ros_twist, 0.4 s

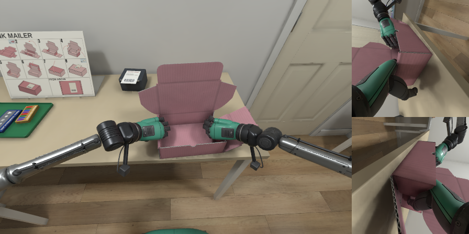R 513 -163 809, 82 7 -57, -8 100 1, 0, tips 10 42 124, 21 57 126, 3 54 125, -12 53 121, -28 52 109. L 489 64 808, 63 4 -78, -10 99 -3, 36, tips 15 -21 125, 21 -72 125, 4 -72 125, -13 -73 122, -27 -75 109. Base. Head -2 41. Camera 137 -2 1289, 67 -2 -74, -3 -100 0

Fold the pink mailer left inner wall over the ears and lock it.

right_twist: {linear: {x: 0.001, y: -0.005, z: 0.013}, angular: {x: 0.00, y: -0.01, z: 0.16}}
right_gripper: {position: 0.000}
right_thumb: {thumb_x: 0.000, thumb_y: 0.000, thumb_z: 0.000}
right_index: {index_x: 0.000, index_y: 0.000, index_z: 0.000}
right_middle: {middle_x: 0.000, middle_y: 0.000, middle_z: 0.000}
right_ring: {ring_x: 0.000, ring_y: 0.000, ring_z: 0.000}
right_little: {little_x: 0.000, little_y: 0.000, little_z: 0.000}
left_twist: {linear: {x: 0.000, y: -0.009, z: 0.015}, angular: {x: -0.16, y: 0.02, z: 0.01}}
left_gripper: {position: 0.034}
left_thumb: {thumb_x: 0.000, thumb_y: 0.000, thumb_z: 0.000}
left_index: {index_x: 0.000, index_y: 0.000, index_z: 0.000}
left_middle: {middle_x: 0.000, middle_y: 0.000, middle_z: 0.000}
left_ring: {ring_x: 0.000, ring_y: 0.000, ring_z: 0.000}
left_little: {little_x: 0.000, little_y: 0.000, little_z: 0.000}
cmd_vel: {linear: {x: 0.000, y: 0.000}, angular: {z: 0.000}}
head: {pan: 0.00, tilt: 0.00}
